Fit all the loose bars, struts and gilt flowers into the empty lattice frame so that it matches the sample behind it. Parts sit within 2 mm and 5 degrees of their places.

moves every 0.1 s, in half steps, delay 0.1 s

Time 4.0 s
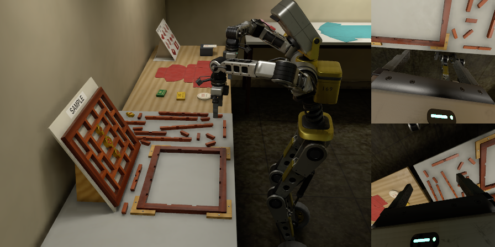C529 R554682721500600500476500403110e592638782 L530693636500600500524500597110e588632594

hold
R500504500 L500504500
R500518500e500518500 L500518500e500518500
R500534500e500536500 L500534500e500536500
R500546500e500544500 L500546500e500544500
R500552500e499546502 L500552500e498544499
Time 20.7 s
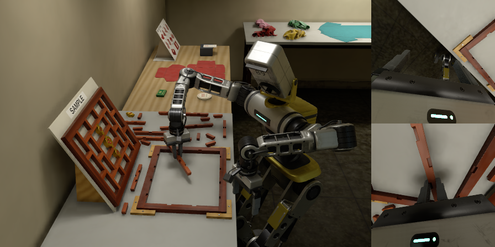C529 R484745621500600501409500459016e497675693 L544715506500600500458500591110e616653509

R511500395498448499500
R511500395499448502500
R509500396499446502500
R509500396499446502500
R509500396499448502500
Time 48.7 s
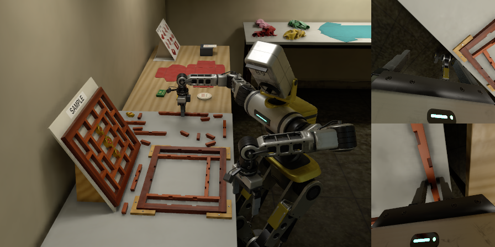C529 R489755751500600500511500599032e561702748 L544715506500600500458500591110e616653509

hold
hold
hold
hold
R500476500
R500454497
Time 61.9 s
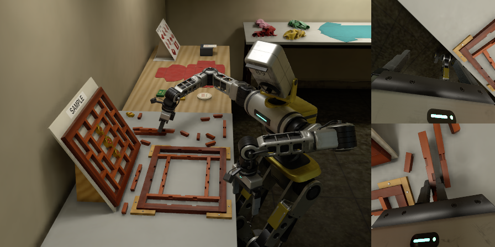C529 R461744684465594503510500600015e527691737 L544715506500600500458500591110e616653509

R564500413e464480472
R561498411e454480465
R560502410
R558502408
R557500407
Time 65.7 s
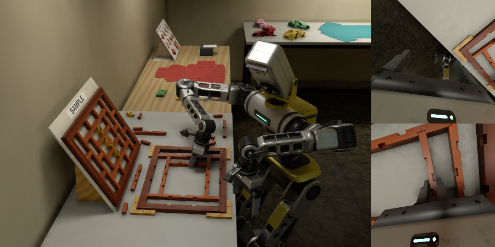C529 R499754621466594503509500600029e493686685 L544715506500600500458500591110e616653509

hold
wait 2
R500476500
R500454503e504468508
R499454514501498498500
R496466528
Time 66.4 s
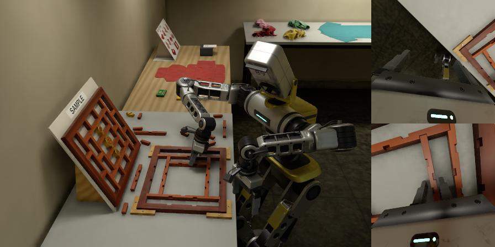C529 R499749621466594503509500600029e494683686 L544715506500600500458500591110e616653509

R495482549501498496500
R496494570499496494503
R497500589499494492500
R498500597499494492500
R500500601500496490500
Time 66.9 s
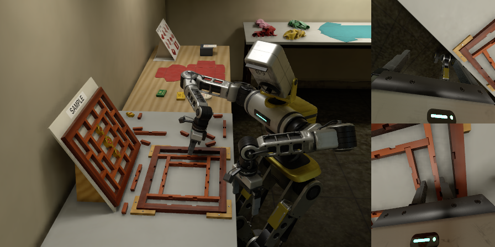C529 R497745637470595502505499600032e500682706 L544715506500600500458500591110e616653509

R503500604500496490500
R506500603502494491500
R509500603502494491500
R513500601500494490500
R515500602501494493500
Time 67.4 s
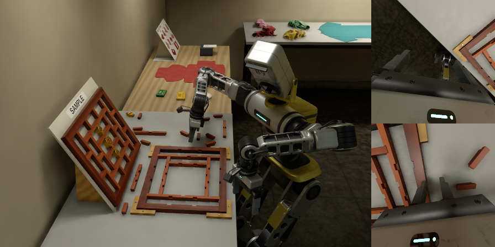C529 R499745665479598500499499600032e525689736 L544715506500600500458500591110e616653509

R517500602501496493500e621540546
R521500600502496491500e617544532
R525502598500494490500
R527502599502494491500
R530500599503494490500
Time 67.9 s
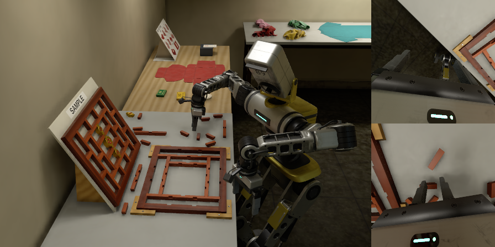C529 R504745693486599499494501600032e558700748 L544715506500600500458500591110e616653509

R533500598503494490500e585520495
R537500597502494491500e585504492
R536500594502494491500e575482492
R536500584502494491500e560474491
R533500571502496494500e549472489
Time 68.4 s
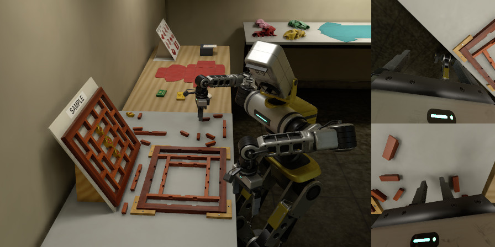C529 R513745719495600499489500599032e582702746 L544715506500600500458500591110e616653509

R524502554502498494500e535474494
R517504536501498496500e516488495
R510508523
R506510512
R504510505
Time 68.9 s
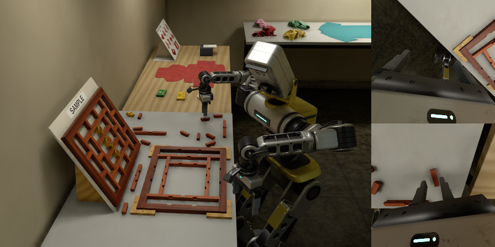C529 R520746733500600499486501599032e591697744 L544715506500600500458500591110e616653509

R502508501
hold
hold
hold
R500516500500498500500
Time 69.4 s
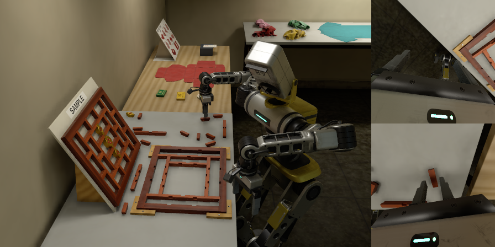C529 R520747734500600500486500599032e592697744 L544715506500600500458500591110e616653509

R500534500500496500500
R500536503
R500530500
R500516500
hold
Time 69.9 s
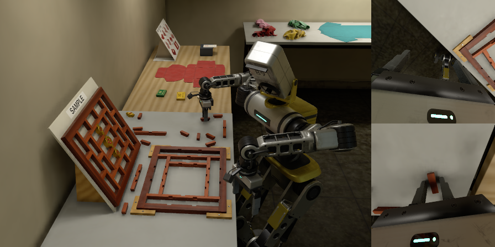C529 R520755734500600500485500599032e592698744 L544715506500600500458500591110e616653509

R500500500
R500500500500500500468
hold
hold
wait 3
R500478500e498506499
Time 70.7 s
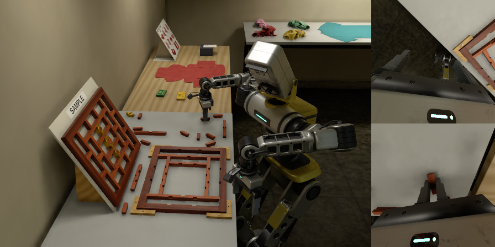C529 R520755734500600500485500599015e592698744 L544715506500600500458500591110e616653509

R500456497
R494454488
R488462473501502498500
R478478453
R470492434500504500500
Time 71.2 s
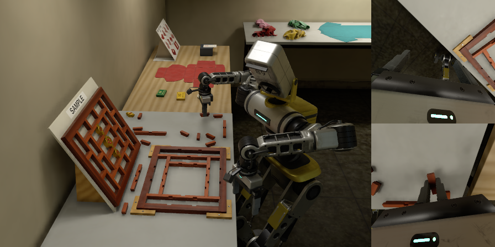C529 R519746731500600500485500599015e589697745 L544715506500600500458500591110e616653509

R465498417500506500500e428502515
R465500405500506500500
R467500399499504502500
R471500400497504500500
R477500399498506499500
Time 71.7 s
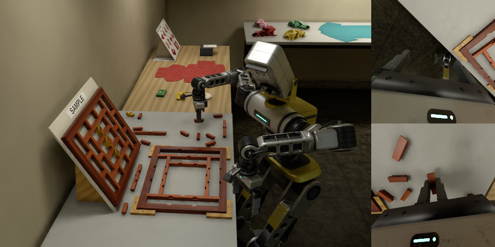C529 R510745708500600501489499599015e569695749 L544715506500600500458500591110e616653509

R481500394500506500500
R485500395499506502500
R491500394497506500500
R497500396497506500500
R502500396500506500500
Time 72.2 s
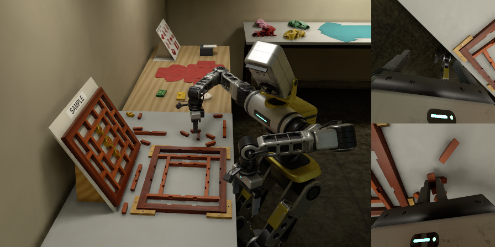C529 R505745679500600500495500600015e538692743 L544715506500600500458500591110e616653509

R508500395500506500500e394484428 Le498500499
R512500396500506500500
R517498397499506502500
R524500397498506499500
R528500398498506499500
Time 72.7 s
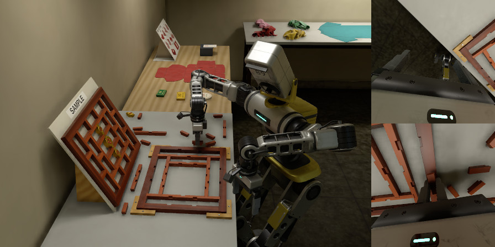C529 R508745650499600501500499600015e509689722 L544715506500600500458500591110e616653509

R533500399498506499500
R539500401499506502500e452488382
R541500405499506502500e464488386
R539500417e478494394
R538500428498504499500e487496412
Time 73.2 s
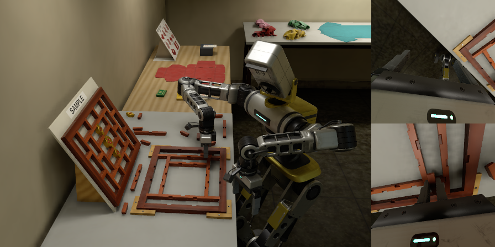C529 R517745622499600501506499600015e494686690 L544715506500600500458500591110e616653509

R530500445498504499500
R521500463
R513502480
R507506488
R502508494500502500500
